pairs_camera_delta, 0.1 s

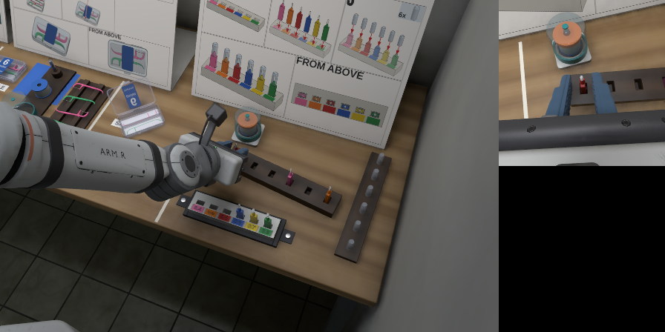R -27 -29 842, 39 -17 90, 87 41 -29, 24. Base. Camera 741, -3 -54 -84

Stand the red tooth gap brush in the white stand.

position x=+2 y=+2 z=+8 rotation rx=+0.1 ry=+0.1 rz=+0.0 | base forward=+0 left=+0 turn_left=+0.0
